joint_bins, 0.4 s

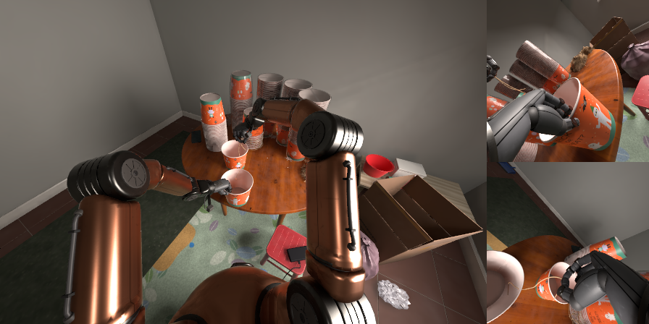R joints 4 42 3 71 3 40 -46, 633 -170 1039, -2 -2 -100, 80 60 -2, 0, tips 15 34 90, 16 43 91, 5 37 54, -9 36 48. L joints -13 57 -6 104 -77 -30 22, 498 -68 863, 11 -24 -96, -38 89 -27, 0, tips 13 -34 104, 18 -45 105, 3 -41 105, -11 -39 102. Torso joints 119. Camera 58 -22 1514, 67 -19 -71, -27 -96 0

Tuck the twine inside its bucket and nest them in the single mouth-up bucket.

129 109 143 166 121 140 96 0 128 128 128 128 128 128 128 128 128 128 128 128 128 128 128 128 128 128 128 0 128 128 128 128 128 128 128 128 128 128 128 128 128
